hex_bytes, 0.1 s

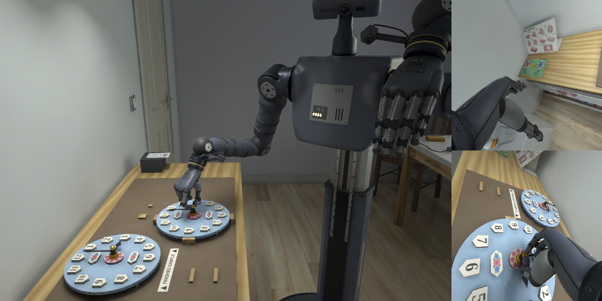R -131 535 1018, 7 100 -3, -61 1 -79, 2, tips 18 34 106, 18 57 108, 7 45 64, -10 43 57, -22 41 52. L 275 150 514, 0 100 0, 66 0 75, 96, tips 15 12 123, 21 -106 124, 4 -106 125, -12 -107 122, -28 -104 102. Base. Camera 607, -1 30 95, 100 2 0

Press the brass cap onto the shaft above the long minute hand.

7FD800828800800800FFF800800800800800800800800800800800800800800800800800800800800800000800800800800800800800800800800800800800800800800800800
